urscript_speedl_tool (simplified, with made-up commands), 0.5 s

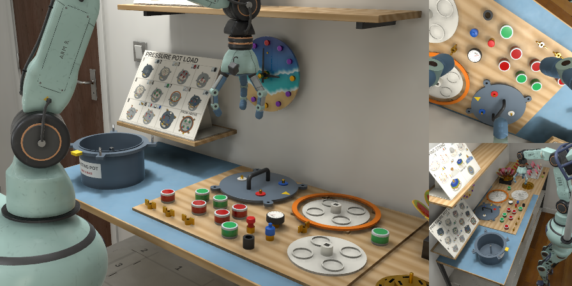R 60 303 1271, -1 100 0, -74 -1 68, 95, tips 0 -60 146, 46 27 147, -46 27 147. Base. Camera 658, 0 29 96, 100 0 0

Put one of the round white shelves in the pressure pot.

speedl(in_tool([-0.053, -0.184, 0.129, 0.00, 0.00, 0.00]), a=5)
rq_move(152)
set_thumb([0.000, 0.029, 0.000])
set_index([-0.029, -0.017, 0.000])
set_middle([0.029, -0.017, 0.000])
set_base([0.000, 0.000, 0.000])
